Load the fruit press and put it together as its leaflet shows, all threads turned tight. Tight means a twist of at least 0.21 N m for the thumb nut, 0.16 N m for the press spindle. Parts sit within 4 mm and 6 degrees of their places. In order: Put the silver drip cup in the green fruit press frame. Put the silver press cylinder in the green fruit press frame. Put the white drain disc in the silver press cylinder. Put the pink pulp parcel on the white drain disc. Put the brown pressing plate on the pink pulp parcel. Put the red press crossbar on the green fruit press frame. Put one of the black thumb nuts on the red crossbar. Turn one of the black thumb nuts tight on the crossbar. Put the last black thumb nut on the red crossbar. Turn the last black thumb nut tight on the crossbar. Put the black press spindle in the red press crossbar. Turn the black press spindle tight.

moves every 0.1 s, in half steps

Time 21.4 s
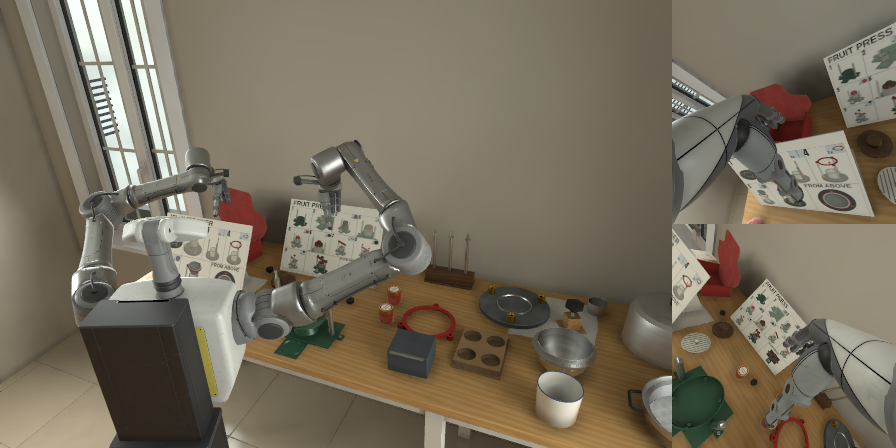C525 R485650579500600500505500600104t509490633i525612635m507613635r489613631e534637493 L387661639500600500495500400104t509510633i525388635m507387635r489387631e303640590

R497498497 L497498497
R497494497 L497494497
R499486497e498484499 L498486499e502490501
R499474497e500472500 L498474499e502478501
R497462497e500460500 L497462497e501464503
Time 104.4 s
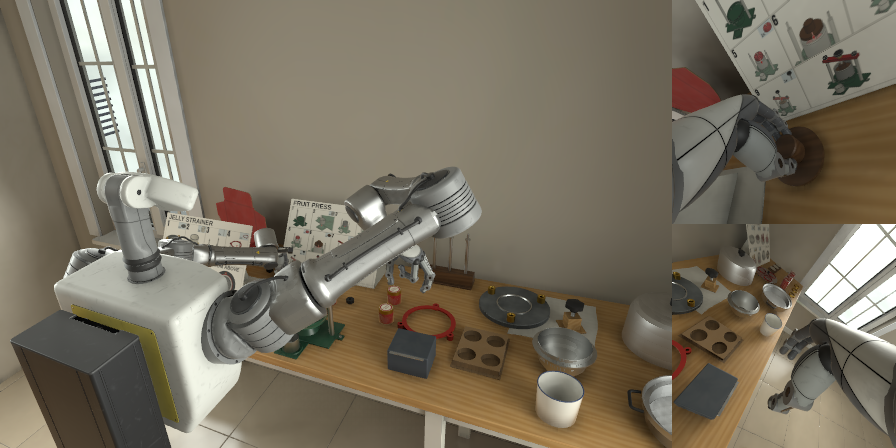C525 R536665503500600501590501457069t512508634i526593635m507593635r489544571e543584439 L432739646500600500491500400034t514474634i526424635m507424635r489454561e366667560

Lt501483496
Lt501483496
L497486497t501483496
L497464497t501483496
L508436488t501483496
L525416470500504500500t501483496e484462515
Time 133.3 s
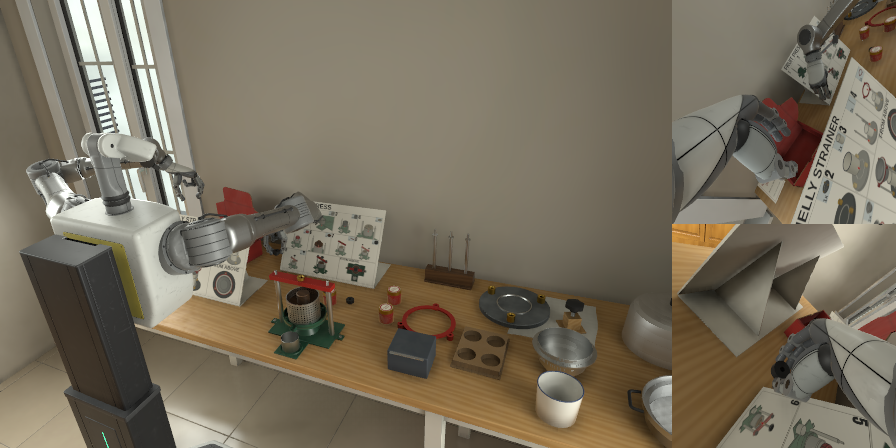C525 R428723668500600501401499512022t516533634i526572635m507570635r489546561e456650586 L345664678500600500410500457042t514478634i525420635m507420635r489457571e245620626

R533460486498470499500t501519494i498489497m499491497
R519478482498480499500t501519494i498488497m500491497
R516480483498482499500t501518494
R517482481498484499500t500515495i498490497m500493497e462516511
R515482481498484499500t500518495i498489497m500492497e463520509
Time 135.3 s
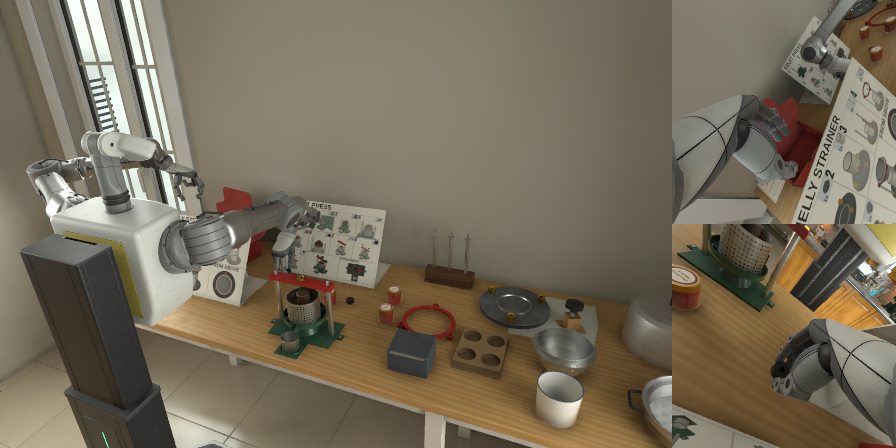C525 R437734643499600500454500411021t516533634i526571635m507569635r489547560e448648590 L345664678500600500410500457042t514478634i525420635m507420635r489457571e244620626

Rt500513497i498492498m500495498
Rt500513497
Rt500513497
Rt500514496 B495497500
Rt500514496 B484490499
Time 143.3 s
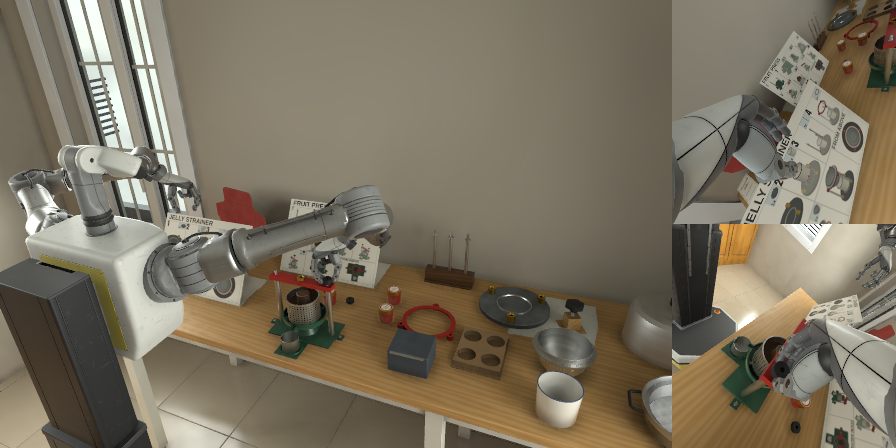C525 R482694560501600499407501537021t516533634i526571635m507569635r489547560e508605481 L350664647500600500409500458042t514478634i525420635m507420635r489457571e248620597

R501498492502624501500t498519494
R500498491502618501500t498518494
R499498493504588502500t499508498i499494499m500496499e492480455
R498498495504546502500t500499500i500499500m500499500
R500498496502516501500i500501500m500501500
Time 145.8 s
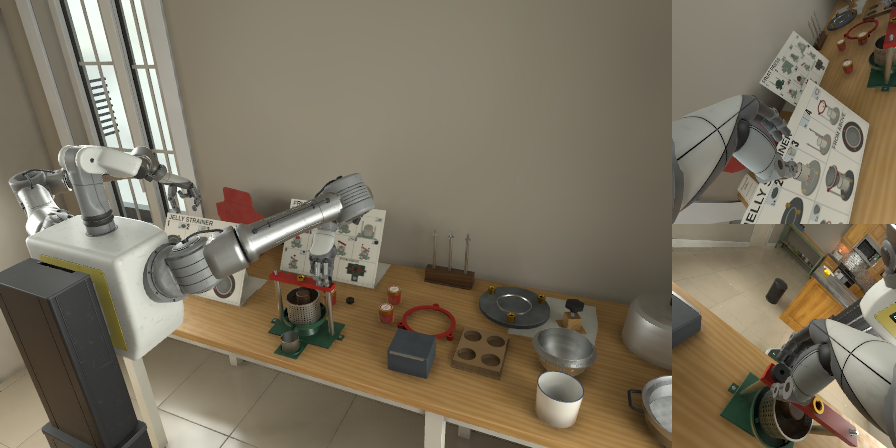C525 R481693559499600501475501403036t514524634i525577635m507577635r489544571e501608509 L350664647500600500409500458042t514478634i525420635m507420635r489457571e248620597

R501496498499380497500e470470546
R501498498499380497500
R501496498500380496500
R501496498500380496500
R501496498501380498500e496464485
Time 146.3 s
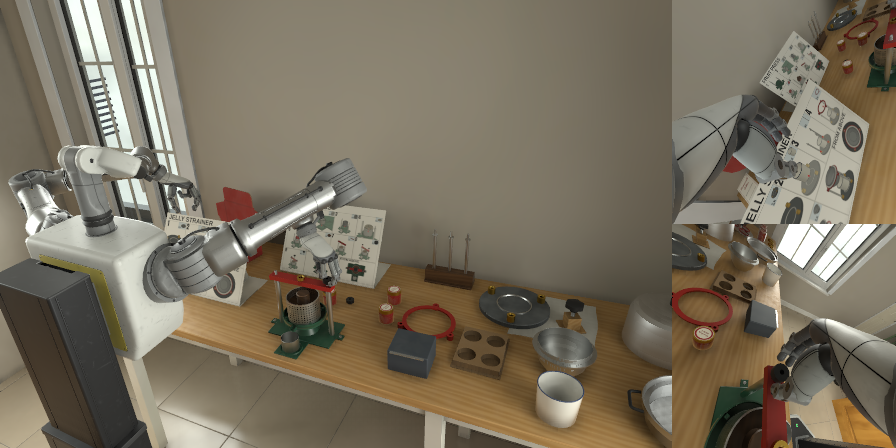C525 R481693560499600500572501431036t514524634i525577635m507577635r489544571e497600514 L350664647500600500409500458042t514478634i525420635m507420635r489457571e248620597

R501496498501380498500
R501496498501380498500
R501498498501380498500e516470435
R500498496501380498500
R499496497503380499500
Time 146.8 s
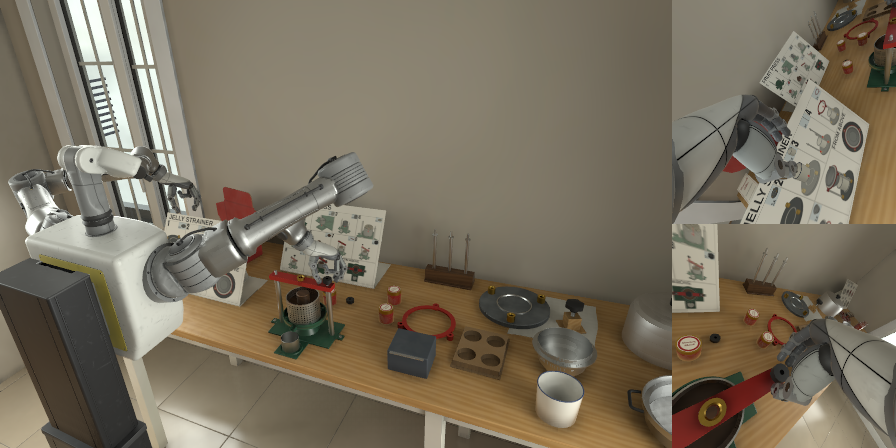C525 R481693560500600499596501529036t514524634i525577635m507577635r489544571e500592500 L350664647500600500409500458042t514478634i525420635m507420635r489457571e248620597

R499498497503380499500e524490384
R502498496502382501500
R500500496502384501500i500501500e512498391
R500498496504396502500t501504500i500497500m500496500e508508409
R499500497503414503500t501505500e509520432
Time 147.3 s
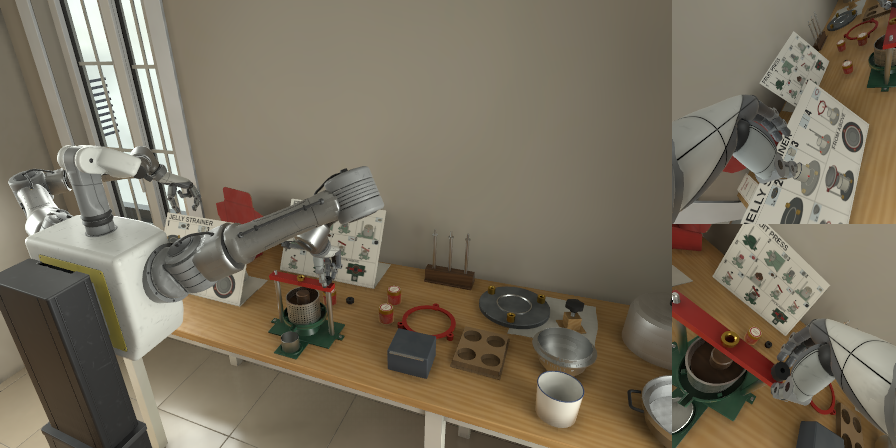C525 R481694559501600498529501596033t515526634i525576635m507575635r489544571e504591474 L350664647500600500409500458042t514478634i525420635m507420635r489457571e248620597

R500498500504442502500m500495500
R502496501505472502500t501504500i500496500m500495500
R500496500t501503500
Rt500499500i500496500
Rt500501500i500501500m501500500
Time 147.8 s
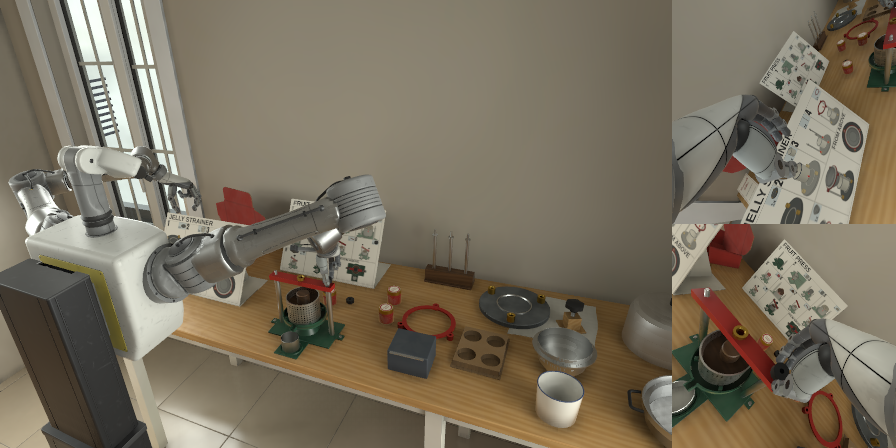C525 R482694560500600500511500599026t515529634i526572635m507570635r489544571e505594468 L350664647500600500409500458042t514478634i525420635m507420635r489457571e249620597

Rt501515496i499495499m500494498r500500498
Rt503528491i498489497m499488495r500500497
Rt503528490i499488497m499487495r500500497
R497498501t502526491r500500497
R497498501t502526491i499488496m500487495r500500497
Rt502525491m500488495r500500497
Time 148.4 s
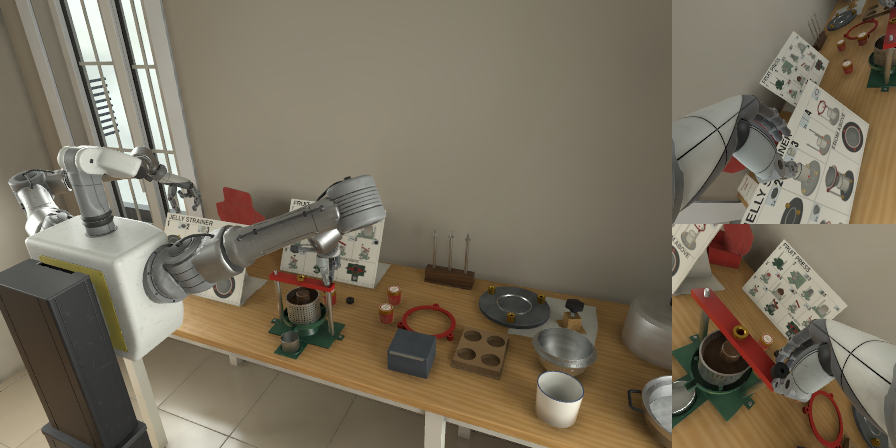C525 R482694559500600500511500599021t515532634i526570635m507568635r489544567e505594468 L350664647500600500409500458042t514478634i525420635m507420635r489457571e249620597

Rt502523492i498491497m500490496r500500497
R496498498500506500500t501518494i499494498m500493497r500501497
R496500498498530499500t501516496i499495499m500494498r500501497
R496500498498558499500t501515496r500501497
R497498501500586500500t501515496
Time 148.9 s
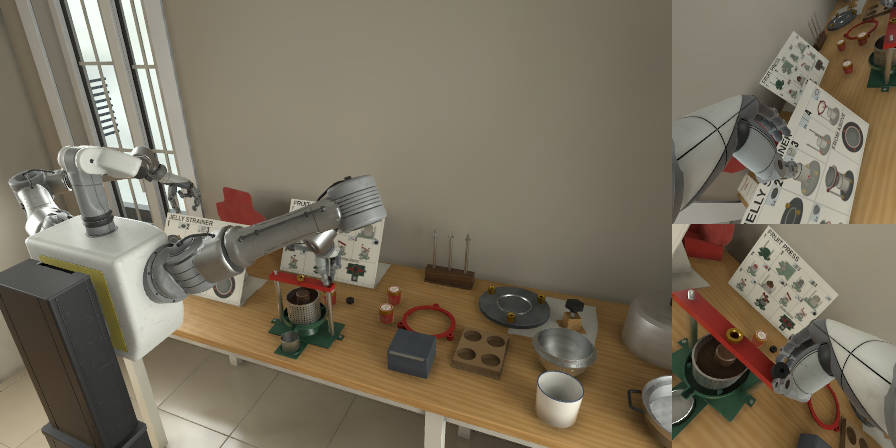C525 R482694559500600499530501595022t515532634i526571635m507569635r489545562e505594470 L350664647500600500409500458042t514478634i525420635m507420635r489457571e249620597

R497498501501602498500t500514496r500501498
R497500501501612498500t500514496
R497500501499618497500t500513497i499495499m499494498r499502499e483504633
R497500501499620497500t500513497i499496499
R499498502499620497500t500512497
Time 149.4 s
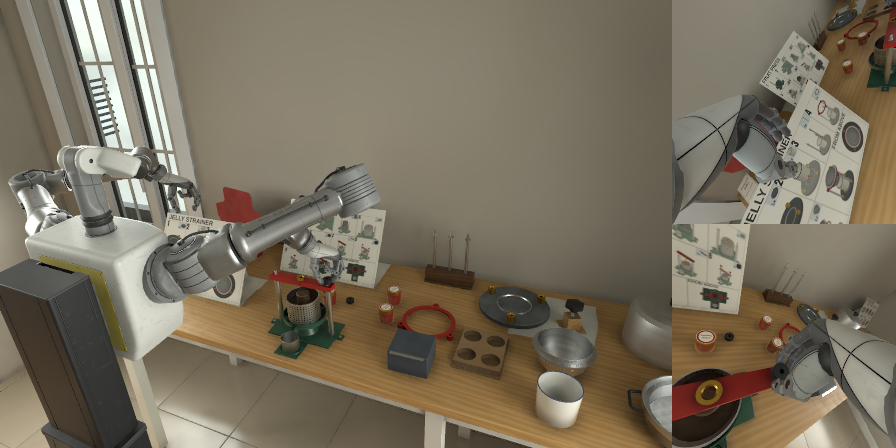C525 R481694559499600501596501529022t515531634i526570635m507568635r489547560e503596495 L350664647500600500409500458042t514478634i525420635m507420635r489457571e249620597

R500500500498620499500t500512497m500495498e476526601
R500500500498620499500t500512497i500497499m500496499
R500500500498620499500t500511497
R500500500498620499500t500511497
R501500498498620499500t500510497i499497499e495536531
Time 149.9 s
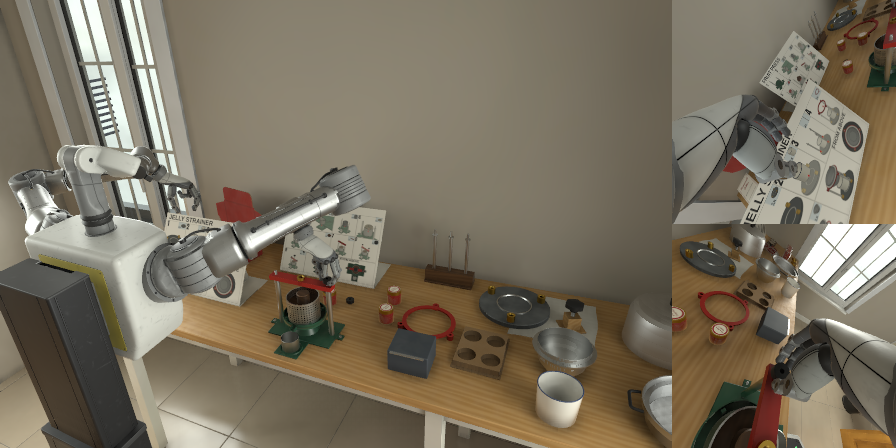C525 R481694560500600501572501431022t515531634i526570635m506569635r488547560e499604512 L350664647500600500409500458042t514478634i525420635m507420635r489457571e248620597

R501500498500620500500t500511497i499496499m500495498
R501500498500620500500t500512497m500494498
R502500496499618502500t500514496i499493498m500492497
R502500496501618503500t500516496e519530473
R502500496502620501500t500517495i499492498m500492497
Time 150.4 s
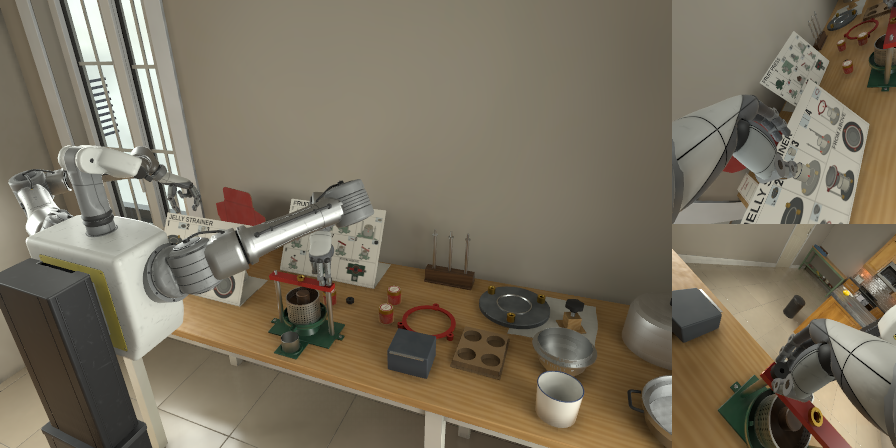C525 R481694560500600500477500403022t515531634i526570635m507569635r488547560e502612511 L350664647500600500409500458042t514478634i525420635m507420635r489457571e248620597

R502498496502620501500t500517495
R502500496501620503500t500516495
R502500496501620503500t500516495i499493498e526510419
R500500496502620501500t500515496i499494498
R500498496502620501500t500514496m500493497
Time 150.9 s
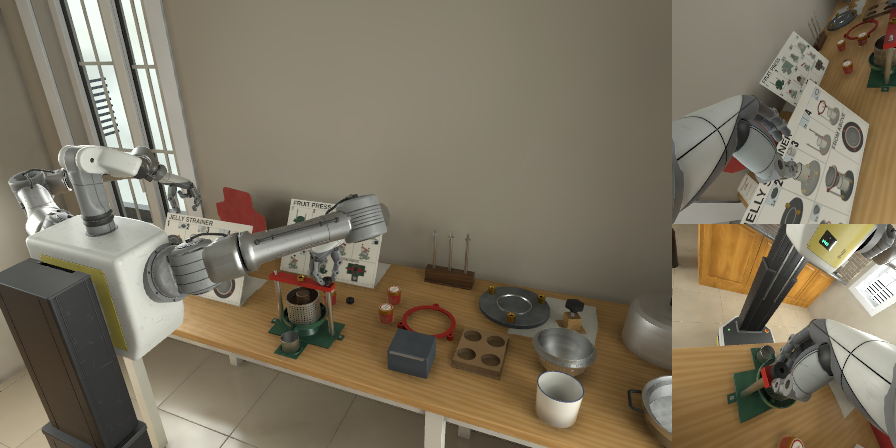C525 R481694560501600500407501462022t515532634i526570635m507569635r488547560e508614492 L350664647500600500409500458042t514478634i525420635m507420635r489457571e248620597

R500498496501620503500t500514497
R500498496501620503500t500515496e505478397
R498500495502620501500t500516496
R498500495502616501500t500516496
R497498497504610502500t500515496
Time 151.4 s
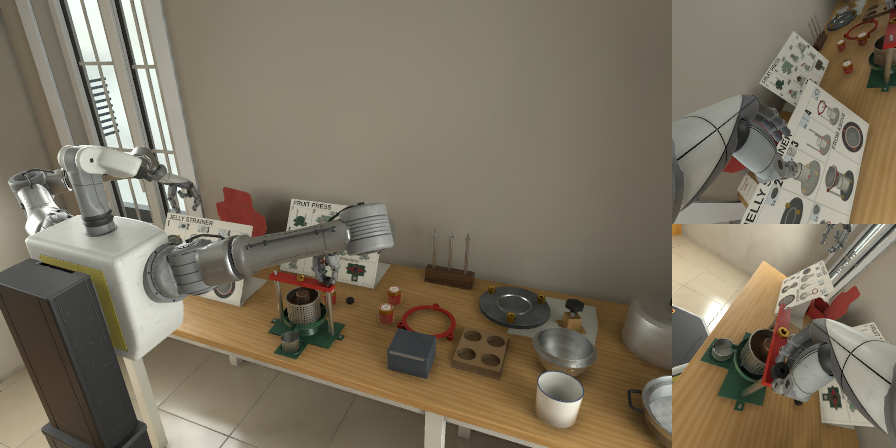C525 R482694560501600499428502569022t515531634i526570635m507569635r488547560e509609468 L350664647500600500409500458042t514478634i525420635m507420635r489457571e248620597

R497498497504594502500t500515496
R497498497504574502500t500510497i499496499m499495498
R496498498502544501500t500503500i500499500m500498500
R496498498500520500500t500499500i500501500m500501500
R496498498500506500500
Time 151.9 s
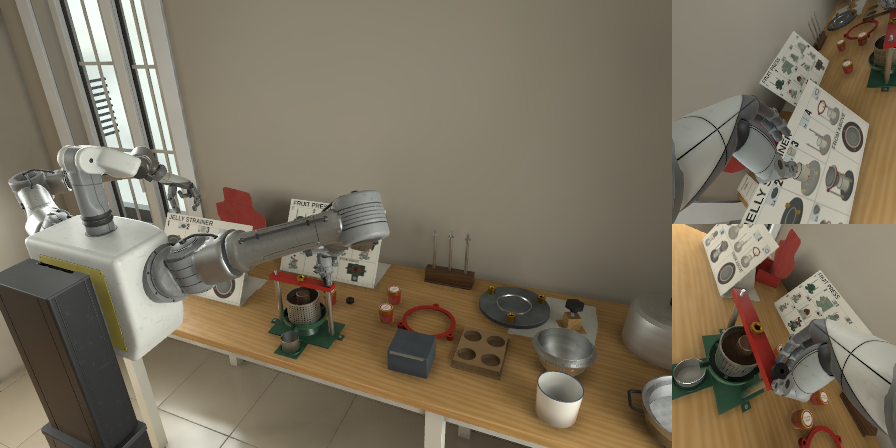C525 R482694560500600500474500597024t515530635i526571635m507569635r488547560e507600464 L350664647500600500409500458042t514478634i525420635m507420635r489457571e249620597

Rt500500499i500501500
Ri500501500m500501500
Rt500497500i500504500m500504500
Rt499494500i500506500m500507500r500498504
Rr501497507
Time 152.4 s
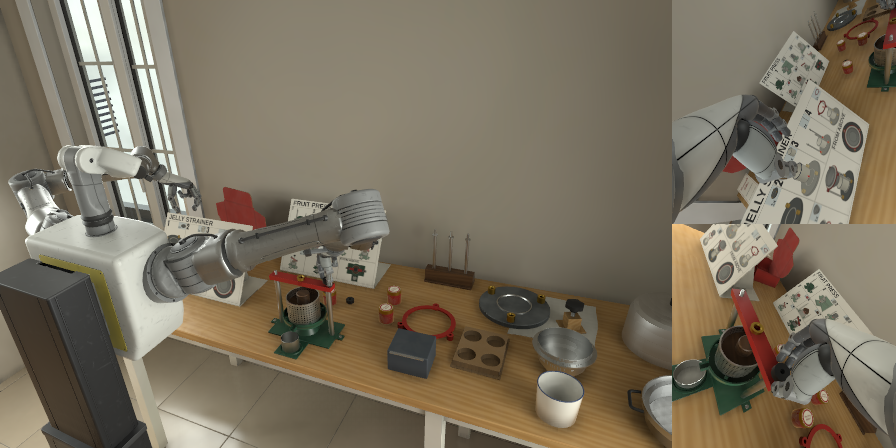C525 R481694560500600500475500597031t515527634i526575635m507574635r488547561e507600464 L350664647500600500409500458042t514478634i525420635m507420635r489457571e248620597

Rt500497500r501497507
R499500497500494500500i499500501r500499506
R499498497500472500500r500499504
R499498497500444500500r500500503
R501498498500418500500r500500502
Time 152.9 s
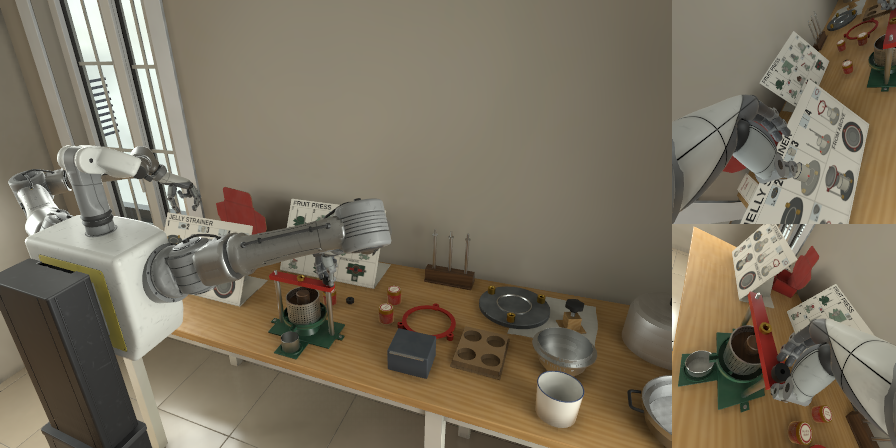C525 R481694559500600500457500590037t514524634i525577636m507577635r489543570e508605463 L350664647500600500409500458042t514478634i525420635m507420635r489457571e248620597

R500498500500400500500
R500496500502388501500e510536575
R497496501502382501500
R496496500500378500500
R496498498498378499500
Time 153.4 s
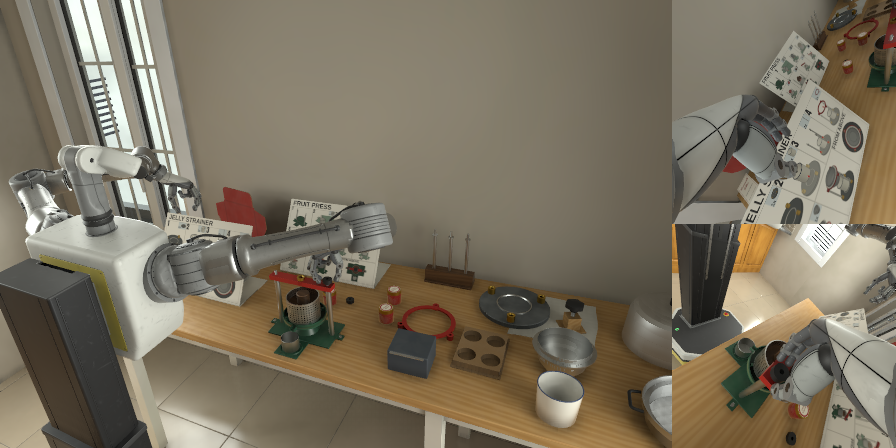C525 R481694560499600502400499504037t514524634i525577636m507577635r489544571e510613479 L350664647500600500409500458042t514478634i525420635m507420635r489457571e249620597

R498498499496378498500e483512620
R498498499497378497500
R498498499498378495500
R499498497498380495500e468490593
R501498498497380497500
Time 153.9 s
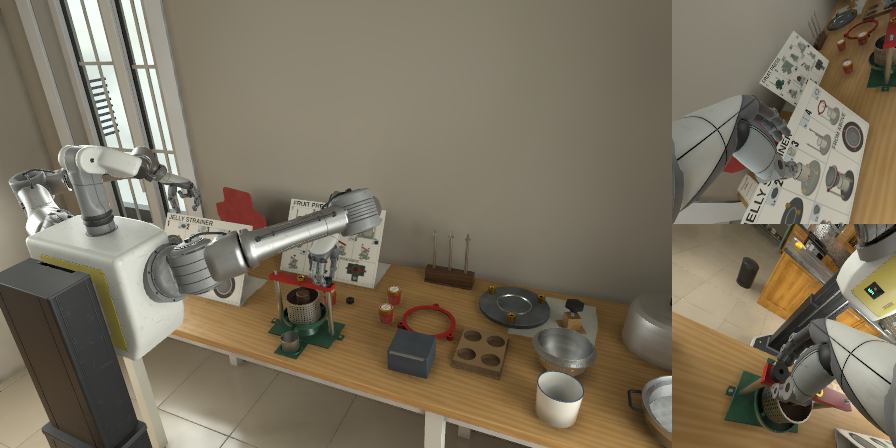C525 R481694560499600502449501414037t514524634i525577636m507577635r489544571e505614504 L350664647500600500409500458042t514478634i525420635m507420635r489457571e248620597

R501498498497378497500
R501498498498378495500
R501496498501378494500e477466536
R501496498500378496500
R501496498500378496500
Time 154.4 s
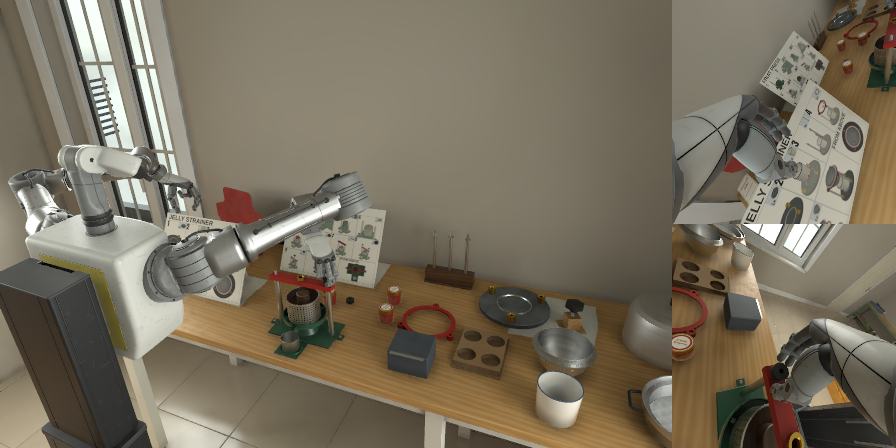C525 R481694560498600500551501414037t514524634i525577636m507577635r489544571e500608513 L350664647500600500409500458042t514478634i525420635m507420635r489457571e248619597

R503498499502378496500e493460490
R503496499502378496500
R503496497502380496500
R501496498501380498500
R502498496503378499500
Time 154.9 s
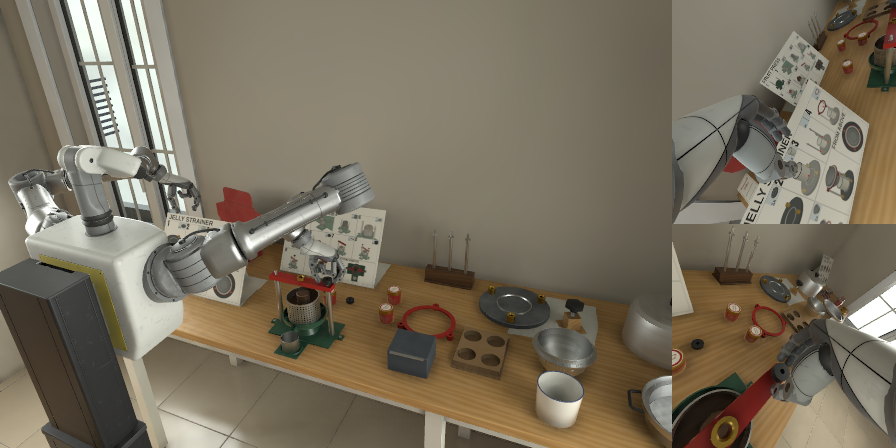C525 R481694560499600499600501504037t514524634i525577636m507577635r489544571e501599504 L350664647500600500409500458042t514478634i525420635m507420635r489457571e248620597

R502498496503378499500e522478398
R502498496503378499500
R501498498502380501500
R501498498504386502500
R501498498504394502500t500502500i500497500m500498500e502496409
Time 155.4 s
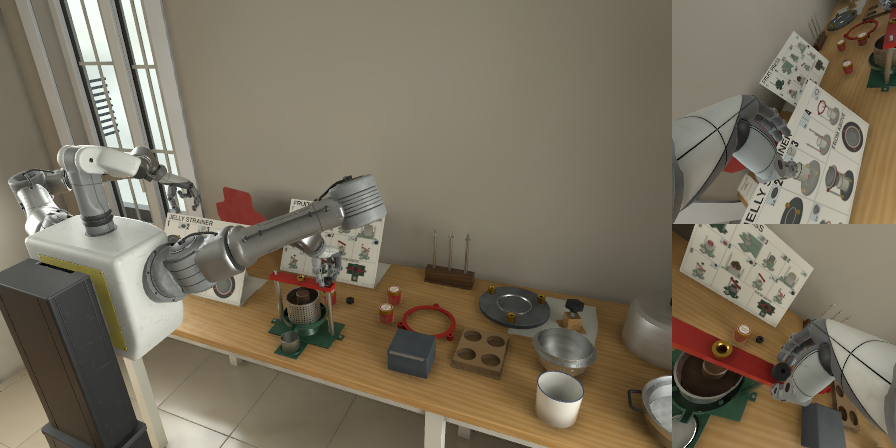C525 R481694559500600498547502588037t514524634i525577636m507577635r489544571e506596476 L350664647500600500409500458042t514478634i525420635m507420635r489457571e248620597

R499498497504410502500t501505500i500494500m500495500
R500498500505428502500
R502496501505460502500t501504500i500495500m500495500
Rt501504500m500496500
Rt500501500m499500500
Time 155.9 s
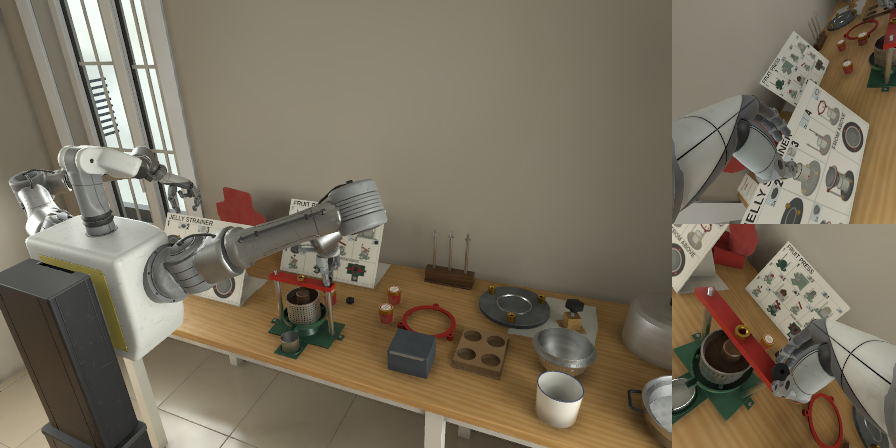C525 R481694560500600500508500600025t515529634i525570636m507571635r489544571e505596467 L350664647500600500409500458042t514478634i525420635m507420635r489457571e249620597

Rt501517495i499491497m499494497r500500498
R499500497500506500500t503528490i498485495m499488495r500500497
R499500497499528502500t502526491i498486495m500489496r500500497
R499498497499554502500t502524492r500500497
R498498499500580500500t502522493m500491497r500500497e502500554
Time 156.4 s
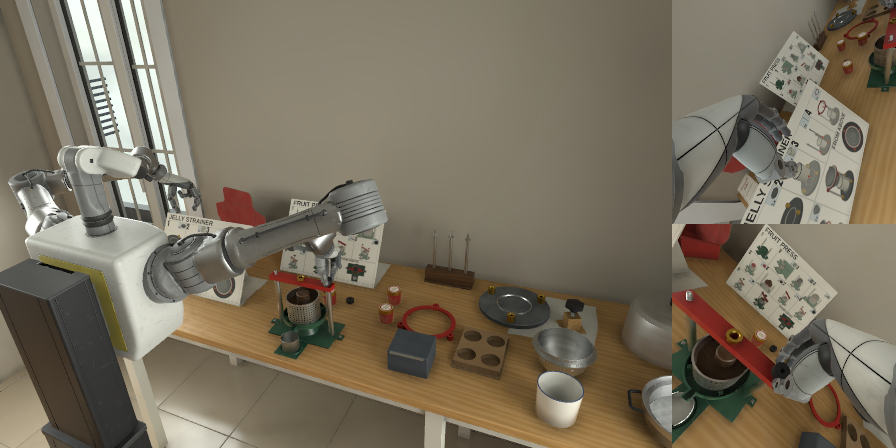C525 R481694559499600500533501595021t516532634i526569635m507569634r489544567e506596468 L350664647500600500409500458042t514478634i525420635m507420635r489457571e249620597

R498498499501600498500t502522493r500500497
R498498499499612497500t501520493i498487496m500492497r500501497e495502612
R500498500499620497500t501519494i499489497m500493498r500501497
R500498500499622497500t501517495m500494498r500501497e475508638
R498498499499622497500t501517495i498491497m500495498r500501497
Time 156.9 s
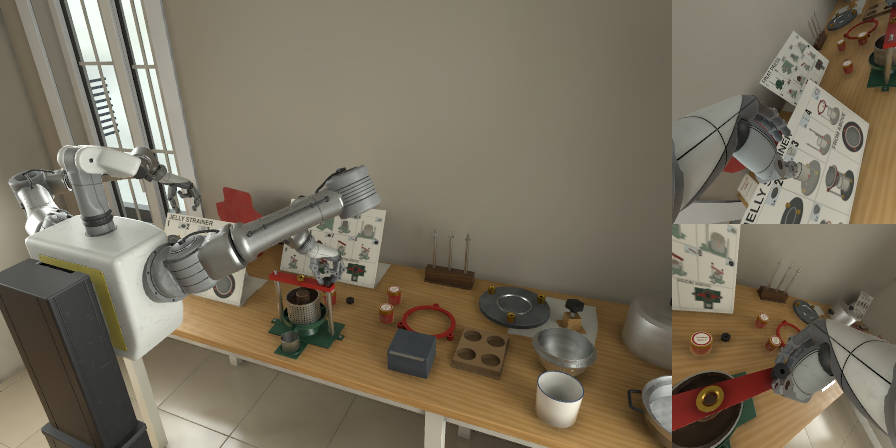C525 R482694560499600501597501523021t515530634i526568635m507568634r489545562e504597493 L350664647500600500409500458042t514478634i525420635m507420635r489457571e249620597

R498498499496622498500t501516496i498492498m500496499
R498498499498624499500t501514496i498493498m500497499r500501498
R499498497498622499500t501513497i499493498r500501499e482534569
R501500498497622501500t500512497
R501500498497622501500t500511497i499493498
